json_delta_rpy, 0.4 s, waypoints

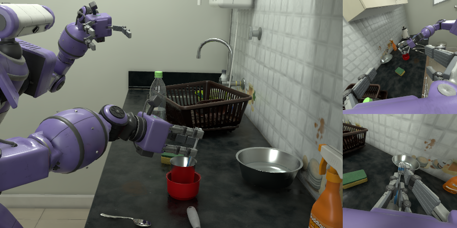R 654 -150 151, 84 43 -34, 46 -89 1, 8. L 395 279 385, 48 -83 -27, -88 -46 -12, 128. Camera 548 -1109 505, 5 96 -28, 100 -4 3

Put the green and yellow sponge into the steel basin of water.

{"right": {"position": {"x": 0.4, "y": -0.1, "z": 0.1}, "rotation": {"roll": 0.0, "pitch": -0.1, "yaw": 0.0}, "grip": 0.27}, "left": {"position": {"x": 0.2, "y": 0.0, "z": 0.0}}}
